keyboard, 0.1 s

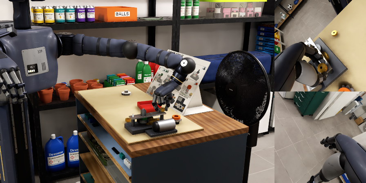R -373 285 909, 0 100 0, 82 0 -57, 96, tips 15 -12 123, 21 106 124, 4 106 125, -13 107 122, -28 104 102. L 114 495 1373, 0 100 1, 97 -1 23, 18, tips 15 -30 124, 24 -63 125, 6 -63 125, -10 -40 61, -21 -39 55. Base. Camera 590, 0 29 96, 100 0 0

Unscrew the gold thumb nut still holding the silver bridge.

L> w1 q11 x15 ring 0 0 -2 little -1 1 -1
